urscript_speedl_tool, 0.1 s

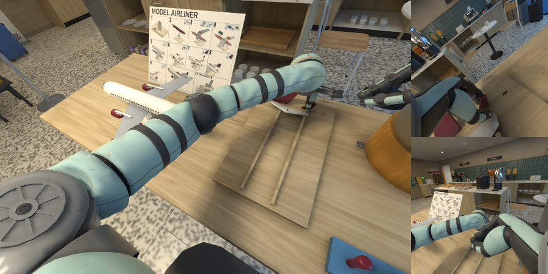R 226 196 210, -69 67 27, 36 0 93, 0, tips 11 34 103, 18 40 105, 3 41 105. L 309 441 451, 15 98 -9, -52 0 -85, 22, tips 12 -22 105, 18 -56 106, 3 -56 105. Base. Head 32 42. Camera 473, -9 78 61, 99 11 0

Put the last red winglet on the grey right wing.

speedl(in_tool([0.000, 0.000, 0.000, 0.00, 0.00, 0.00]), a=5) # right
rq_move(255) # right
set_thumb([0.000, 0.000, 0.000]) # right
set_index([0.000, 0.000, 0.000]) # right
set_middle([0.000, 0.000, 0.000]) # right
speedl(in_tool([0.000, 0.000, 0.000, 0.00, 0.00, 0.00]), a=5) # left
rq_move(201) # left
set_thumb([0.000, -0.032, 0.002]) # left
set_index([-0.002, 0.035, 0.007]) # left
set_middle([0.000, 0.030, 0.000]) # left
set_base([0.000, 0.000, 0.00])
set_head([0.00, 0.00])
